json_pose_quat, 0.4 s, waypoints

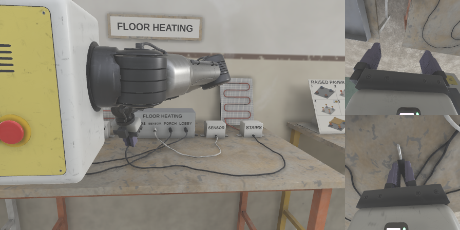R 411 -174 43, 38 -13 -92, -33 -94 0, 14. L 363 364 318, 0 0 -100, 0 -100 0, 94. Base. Camera -403 -261 342, 97 -8 -23, -8 -100 2
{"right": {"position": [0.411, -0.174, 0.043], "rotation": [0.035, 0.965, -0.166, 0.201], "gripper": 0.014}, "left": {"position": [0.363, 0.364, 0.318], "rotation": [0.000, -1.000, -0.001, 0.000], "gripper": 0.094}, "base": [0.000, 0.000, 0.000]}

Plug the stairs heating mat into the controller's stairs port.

{"right": {"position": [0.478, -0.193, 0.060], "rotation": [0.008, 0.976, -0.038, 0.213], "gripper": 0.000}}
